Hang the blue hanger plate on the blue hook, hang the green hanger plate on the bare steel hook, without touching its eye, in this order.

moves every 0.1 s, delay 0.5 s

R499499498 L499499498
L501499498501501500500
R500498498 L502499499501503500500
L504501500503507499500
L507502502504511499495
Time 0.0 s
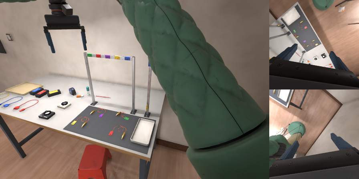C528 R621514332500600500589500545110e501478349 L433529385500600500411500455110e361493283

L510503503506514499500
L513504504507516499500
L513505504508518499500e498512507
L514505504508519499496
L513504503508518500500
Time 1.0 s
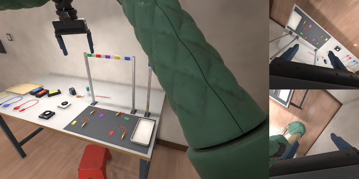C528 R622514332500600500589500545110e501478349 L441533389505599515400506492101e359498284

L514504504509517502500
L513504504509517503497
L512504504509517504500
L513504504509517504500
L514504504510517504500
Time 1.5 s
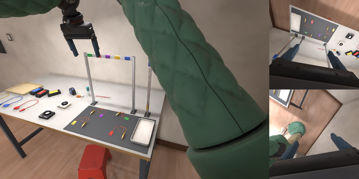C528 R621514332500600500589500545110e501478349 L448535392508596527403501526094e358502286

L514504504510516504496e500510506
L513504503510516505500
L513503503510516506497
L514504503510516506500
L514504504510516507500
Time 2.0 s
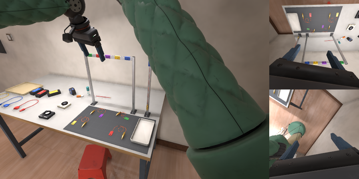C528 R621514332500600500589500545110e501478349 L456538395513591539417489554091e357507289

L513504504510515507500
L513504504511515507496e502508506
L513503504511515507500
L513503503511515508497
L514503503511514509500
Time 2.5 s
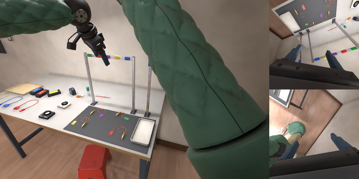C528 R621514332500600500589500545110e501478349 L463541398517585550438470572084e357510291

L513503504511514509500
L513503504511513509500
L513504503511513509495
L513503503511513510500e504504506
L513503503512513510500e504503505
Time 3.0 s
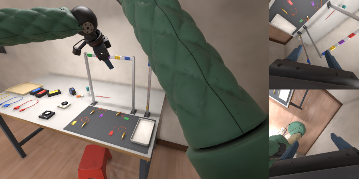C528 R621514332500600500589500545110e501478349 L470544401520577561465448578077e358513293

L514503503512512510500
L513504503511512511496
L513503503512511511500
L513502503512511511500
L513503503512511511500
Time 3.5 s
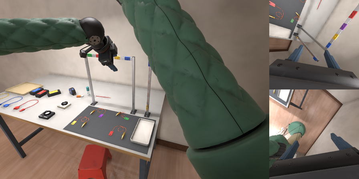C528 R621514332500600500589500545110e501478349 L477547404523568570495429570072e360514295

L512503504512510512495
L513503503513510512500
L514502503513509513500e509501508
L513503503512509513500e511499508
L513502503512508513495e510500508
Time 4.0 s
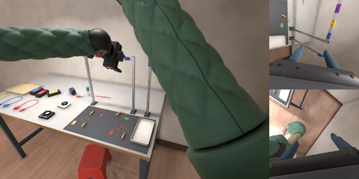C528 R621514332500600500589500545110e501478349 L485549407526557578523418552068e363513297

L513503503512508513500e510503509
L513503503513508513500e510504509
L512503503513507513500
L513503503513506514496
L513502503513506514500
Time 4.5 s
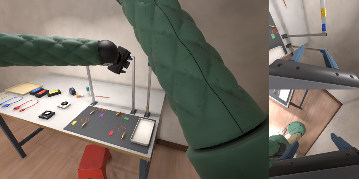C528 R621514332500600500589500545110e500478349 L492551409528545584550418527058e367512300

L513503503513506514497
L513503502513505514500
L513503502513505514500
L513502503513504514500
L513502503513504515496
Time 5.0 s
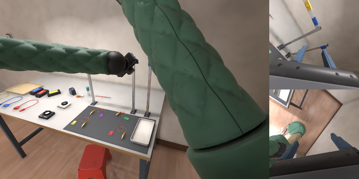C528 R621513332500600500589500545110e500478349 L499554412530533590572430502054e373511304

L513503502513503515500
L513503502513503515497
L513503502513502515500
L512502502513502514500e520499510
L511502502512501513500
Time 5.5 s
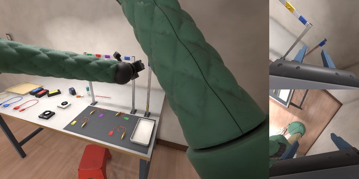C528 R621513332500600500589500545110e500478349 L506556414531520593586453481047e379512308

L510501502511501512500
L508500501509501510500
L505500500506501506497
L502499499503500503497
L500499498501500501497
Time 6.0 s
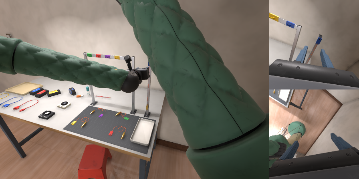C528 R621514332500600500589500545110e500478349 L513558416532506594594484469044e388509312

hold
hold
hold
hold
hold
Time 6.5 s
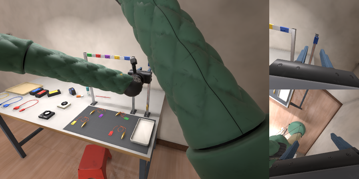C528 R621514332500600500589500545110e500478349 L516559417533500594594500467041e394508315

hold
L499497498
L499496497
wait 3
L501499501
L502499504500499500500
L505498509
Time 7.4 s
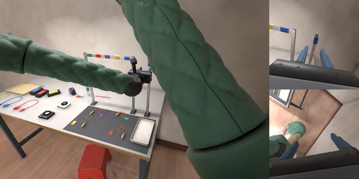C528 R621514332500600500589500545110e500478349 L516559417533500594594500467041e394508314

L507498515
L510499520500499500500
L510499521
L509499519
L506498515500499500495e514507508
L504498511e512506507
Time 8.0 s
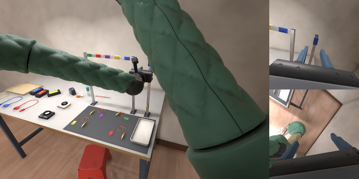C528 R621514332500600500589500545110e500478349 L517559420532500595595500468041e396508316

L504497510500500500493e510507506
L503498508
L501498506
L501498502
hold
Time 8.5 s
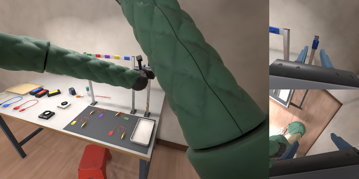C528 R621514332500600500589500545110e500478349 L522559431531500595595500469036e403511319

hold
L499498498501500500466
hold
L499499498500500500500
hold
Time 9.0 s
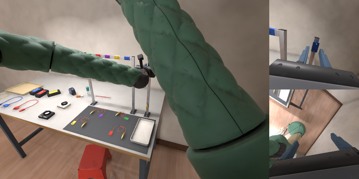C528 R621514332500600500589500545110e500478349 L523559435531500595595500469034e406511321

hold
hold
hold
hold
L499497497498500501500
L498497494496500501500
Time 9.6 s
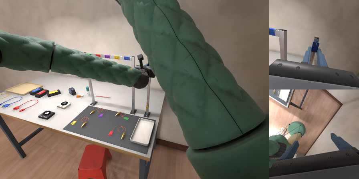C528 R621514332500600500589500545110e499478349 L523559435531500595595500469019e406512321

L497496491492501502500
L497496490489500504500
L497496489487500505500
L497496489487500505500
L496494489489500503500
L496493489493500502500
L494494490
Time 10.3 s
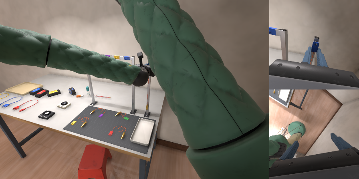C528 R621514332500600500589500545110e500478348 L522559433531509595595500469019e406507319

L492494491
L489495494
L486495497
L482497500
L478498502
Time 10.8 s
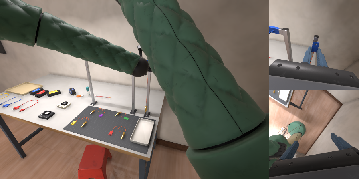C528 R621514332500600500589500545110e499478349 L521557428530527591595500468019e410490311

L475498505
L472498507
L470498509
L470498509
L470498508
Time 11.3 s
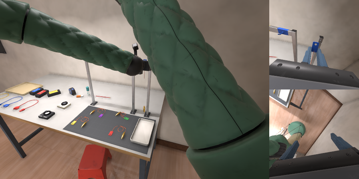C528 R621514332500600500589500545110e499478349 L513556427530527591595500469019e405488308

L471498507
L474497508
L478497509
L482498510
L488499509
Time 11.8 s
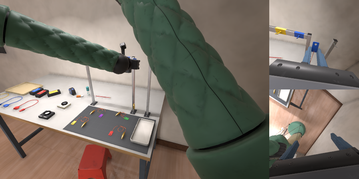C528 R621513332500600500589500545110e500478349 L499556432530527591595500468019e395490305

L492499507
L495498504
hold
hold
L499498498
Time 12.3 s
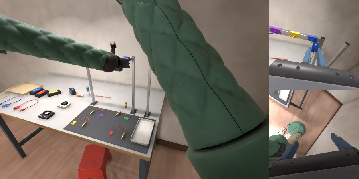C528 R621513332500600500589500545110e500478349 L487556437530527591595500469019e388492303

hold
hold
hold
hold
hold
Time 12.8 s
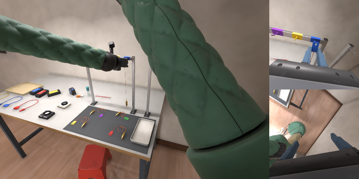C528 R621514332500600500589500545110e500478349 L486556439530527591595500469019e387493303

hold
L500499499
L500500500502499500500
L501501501503499500500
L501502502
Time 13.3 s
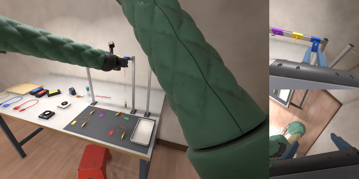C528 R621514332500600500589500545110e500478349 L485556439530527591595500469019e387493303

L501502503
L501501503
L501501502
L501500502
L501500502
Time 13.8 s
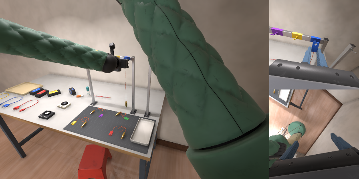C528 R621514332500600500589500545110e500478349 L486557440529525592595501469019e387496304

L500500503501499499500
L500500503502499499500
L501499503503500499500
L501498502503500499500
L500499502503500499500
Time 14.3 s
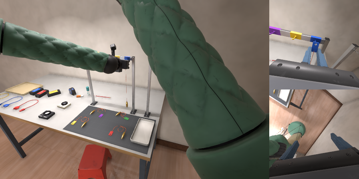C528 R621514332500600500589500545110e500478349 L487558442529525592595501469019e388498306

L500498501
L500498500502500499500
hold
hold
hold
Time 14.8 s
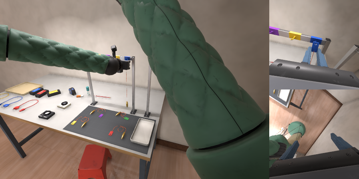C528 R621514332500600500589500545110e500478349 L487559445529521593595501470019e387502308

hold
hold
hold
hold
hold
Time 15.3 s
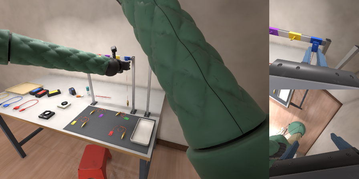C528 R621514332500600500589500545110e500477349 L488559445529519594595501470019e386506309

hold
hold
hold
hold
hold
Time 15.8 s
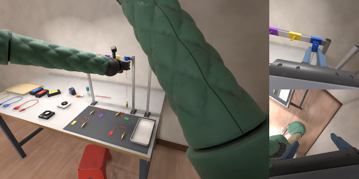C528 R621514332500600500589500545110e500478349 L488559445529519594595501470019e386506309

hold
hold
hold
hold
hold
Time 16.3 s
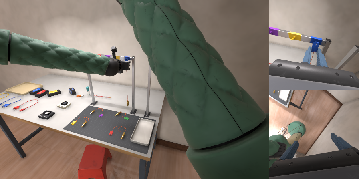C528 R621514332500600500589500545110e500478349 L488559445529519594595501470019e386506309

hold
hold
hold
hold
hold
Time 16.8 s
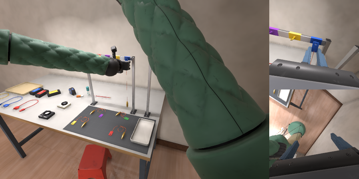C528 R621514332500600500589500545110e500478349 L488559445529519594595501470019e386506309

hold
hold
hold
hold
hold
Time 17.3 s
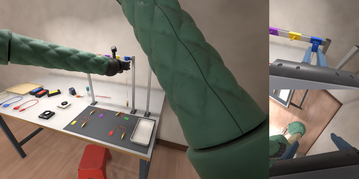C528 R621514332500600500589500545110e500478349 L488559445529519594595501470019e386506309

hold
hold
hold
hold
hold
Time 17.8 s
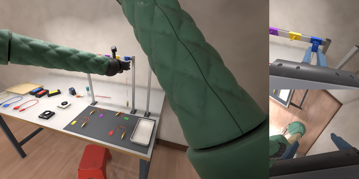C528 R621514332500600500589500545110e500478349 L488559445529519594595501470019e386506309

hold
hold
hold
hold
hold
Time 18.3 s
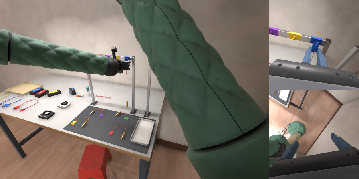C528 R621514332500600500589500545110e500478349 L488559445529519594595501470019e386506309

hold
hold
hold
hold
hold
